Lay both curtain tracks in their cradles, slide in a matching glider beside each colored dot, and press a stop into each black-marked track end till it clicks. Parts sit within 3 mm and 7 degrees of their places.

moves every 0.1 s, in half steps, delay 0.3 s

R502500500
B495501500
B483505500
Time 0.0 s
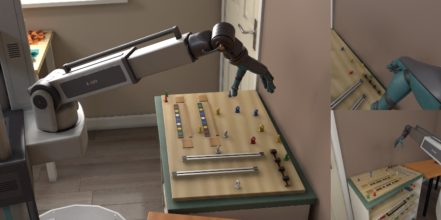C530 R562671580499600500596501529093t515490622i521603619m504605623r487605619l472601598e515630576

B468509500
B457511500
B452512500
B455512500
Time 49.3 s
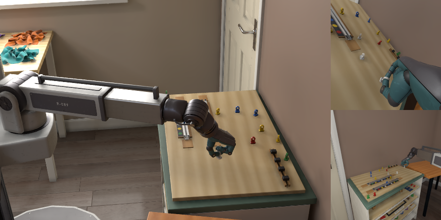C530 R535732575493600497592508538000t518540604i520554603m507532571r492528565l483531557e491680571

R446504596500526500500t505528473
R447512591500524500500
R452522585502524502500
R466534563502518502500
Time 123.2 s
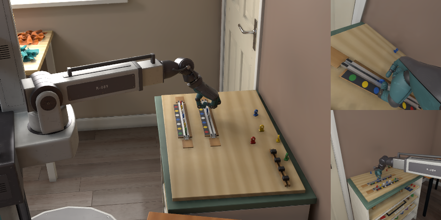C530 R535739669493600499600507496001t518533604i518562604m506535585r491531576l482531569e487687658

R567494459487444496500
R569496457489442493500
R569498455489442493500
R569500453489442491500
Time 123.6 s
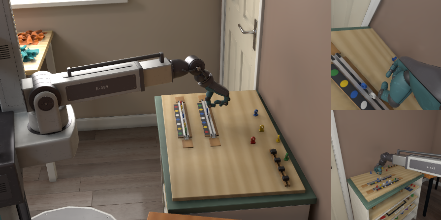C530 R546735662496599490596507528001t518533604i518562604m506536587r492531578l482532570e497683650

R569502453491442491500
R567502453491442489500
R567502453493440489500
R567504453495440489500
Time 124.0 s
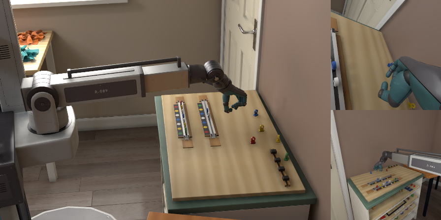C530 R562735652508598483575506566001t518533604i518562604m506536587r492531578l482532570e513683638

R567508453494444487500
R559512458497450488500
R550514465499456490500
R535510473499470492500
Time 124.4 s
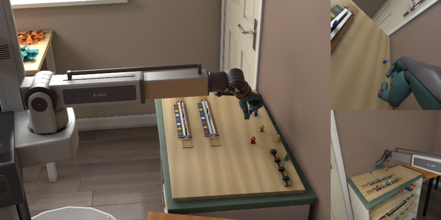C530 R577735642523596485539505592001t518533604i518562604m506536587r492531578l482532570e531684623

R520506483499482496500
R509502493
hold
hold
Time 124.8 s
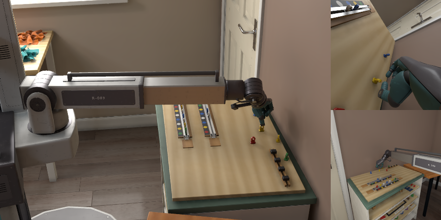C530 R587738636533594493511504599001t518533604i518562604m506536587r492531578l482532570e545687613

R500500500
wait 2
R500504502498494500500
R501512504498488500500
R501522506500484500500
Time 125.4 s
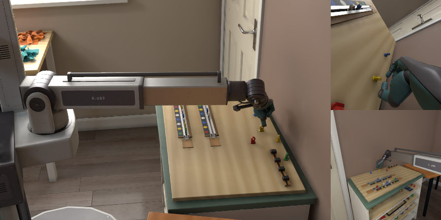C530 R588738635534594493510504599001t518533604i518562604m506536587r492531578l482532570e547687611

R501528506500482500500t500502500i500499500
R501528504t500505500i501496499
R500524500
R500512500500498500500i501496499
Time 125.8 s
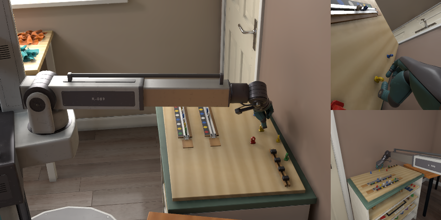C530 R588741636534594496500504600001t518533604i518562604m506536587r492531578l482532570e549689611

Ri500496499
Rt500502500i500496500
Rt500502500i501496500
Rt500503500i501497499
